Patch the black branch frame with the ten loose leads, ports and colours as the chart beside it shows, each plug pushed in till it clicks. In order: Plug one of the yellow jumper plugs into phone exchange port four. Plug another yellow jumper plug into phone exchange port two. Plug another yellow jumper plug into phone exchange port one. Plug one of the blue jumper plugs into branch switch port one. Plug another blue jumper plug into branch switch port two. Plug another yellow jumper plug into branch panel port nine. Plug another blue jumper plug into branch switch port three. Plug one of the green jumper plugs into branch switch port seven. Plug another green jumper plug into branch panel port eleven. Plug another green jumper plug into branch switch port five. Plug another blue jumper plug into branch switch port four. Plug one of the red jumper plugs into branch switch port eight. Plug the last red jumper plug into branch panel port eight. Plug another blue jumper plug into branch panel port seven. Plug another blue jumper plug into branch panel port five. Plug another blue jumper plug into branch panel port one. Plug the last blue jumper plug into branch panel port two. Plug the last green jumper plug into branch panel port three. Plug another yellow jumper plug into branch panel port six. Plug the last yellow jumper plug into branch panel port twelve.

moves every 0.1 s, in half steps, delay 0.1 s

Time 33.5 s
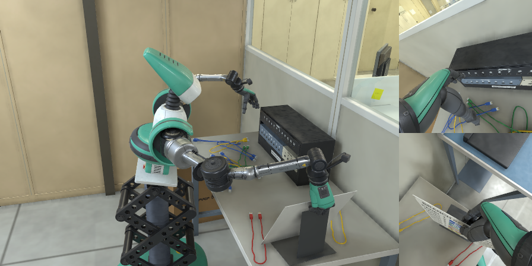C524 R612692530503573568533564430002t516539624i521557626m504557624r488557620l472553609e519662526 L573682736515598485429500429096t515512623i521394624m504394625r487393622l472396602e475651768

Rt499487500i500516499m500516500r500511501l499515501
Rt499488500i500516498m500512501r499511501l500514501
Rt500491500i500507498m500510501r499507501l500510500
Ri500499500m500502501l501505500
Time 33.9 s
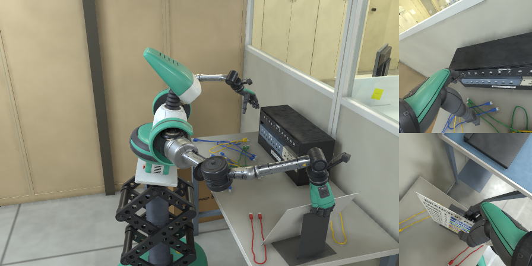C524 R612692530503573568533564430030t515527624i521573625m504571625r488568621l472568610e519662526 L573682736515598485429500429096t515512623i521394624m504394625r487393622l472396602e475651768

Rm500498501r500501500
R498498498t500494500i500502500m500501500r500505500l500506500
R499492492i500503500
R499482484
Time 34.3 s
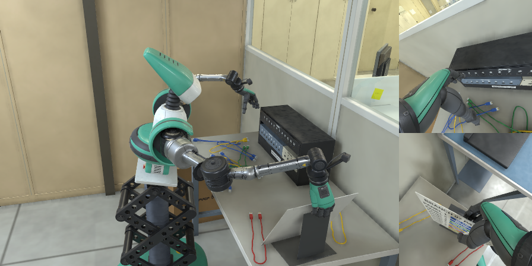C524 R612692530503573568533564430035t515522624i521572625m504572625r487573622l472574609e519662526 L573682736515598485429500429096t515512623i521394624m504394625r487393622l472396602e475651768

R498472476
R497462468
R498454458
R498450454
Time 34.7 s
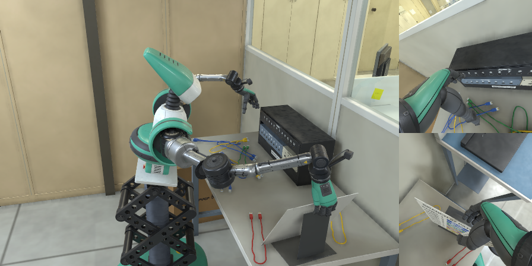C524 R611686524503573568533564430040t515519624i521574625m504574625r487575622l472577609e521660527 L573682736515598485429500429096t515512623i521394624m504394625r487393622l472396602e475651768

R500454458
R499462466
R498474478
R499484486
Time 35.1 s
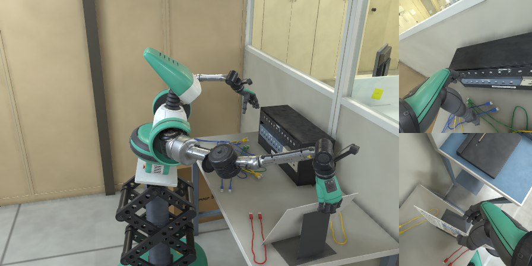C524 R611677516503573569533564431040t515519624i521574625m504574625r487575622l472577609e526653533 L573682736515598485429500429096t515512623i521394624m504394625r487393622l472396602e475651768

R499492494
R500496498
hold
hold
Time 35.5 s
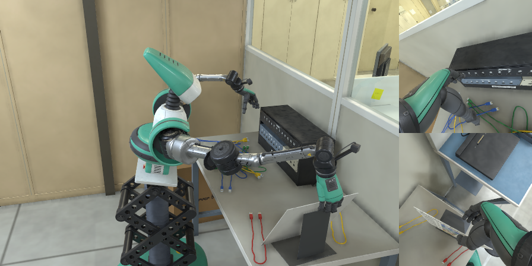C524 R611676515503573568533564431040t515519624i521574625m504574625r487575622l472577609e528651535 L573682736515598485429500429096t515512623i521394624m504394625r487393622l472396602e475651768

hold
R498500498498500500500
R498502496494500501500
R497504494488498503500
R497504492484494505500
